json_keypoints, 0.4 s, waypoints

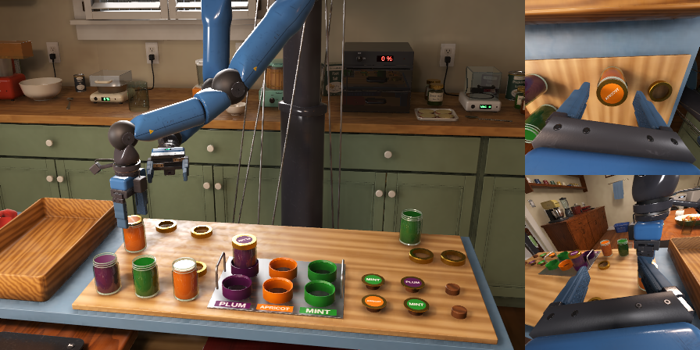R 510 113 184, 55 82 -17, 83 -56 0, 86. L 639 139 110, 0 0 -100, -88 -47 0, 78. Base. Camera 1239 1386 731, -60 -71 -36, -76 65 -2
{"right": {"points": [443.9, 15.0, 205.3, 466.2, 142.6, 184.2, 554.0, 83.2, 184.5]}, "left": {"points": [639.8, 139.0, 230.3, 596.0, 115.9, 110.5, 682.8, 161.7, 110.1]}, "base": [0.0, 0.0, 0.000]}

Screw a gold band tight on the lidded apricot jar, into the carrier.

{"right": {"points": [393.2, 12.1, 206.0, 406.6, 140.6, 183.8, 498.3, 87.5, 184.0]}, "left": {"points": [594.9, 121.3, 258.7, 553.2, 94.5, 138.8, 636.0, 147.7, 138.5]}, "base": [0.1, -0.1, 0.000]}
